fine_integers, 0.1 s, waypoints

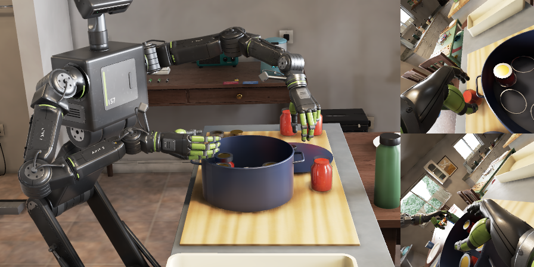R 477 -44 1028, 39 92 -9, 92 -39 1, 86, tips 15 -4 124, 21 98 125, 4 97 125, -12 98 121, -28 98 106. L 666 187 997, -1 -1 -100, -79 61 0, 64, tips 15 -8 125, 23 -86 126, 7 -87 125, -10 -40 66, -21 -39 60. Base. Camera 1488 -1437 1634, -56 76 -33, 81 58 -5
47668,-4405,102782,-15765,-10515,-14482,8612,1501,-367,12407,2097,9780,12502,399,9710,12540,-1245,9786,12137,-2775,9796,10564,66582,18738,99663,13876,-28078,76,6377,1488,-773,12457,2331,-8646,12571,658,-8654,12530,-977,-4042,6591,-2125,-3908,6006,0,0,0

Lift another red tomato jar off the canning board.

47675,-4446,102792,-15750,-10511,-14487,8629,1490,-463,12417,2089,9807,12470,398,9704,12545,-1242,9804,12135,-2816,9727,10545,72005,21366,95318,18886,-25239,97,6359,1500,-709,12457,2329,-8665,12571,655,-8673,12533,-991,-4045,6560,-2085,-3889,5948,22,27,-1
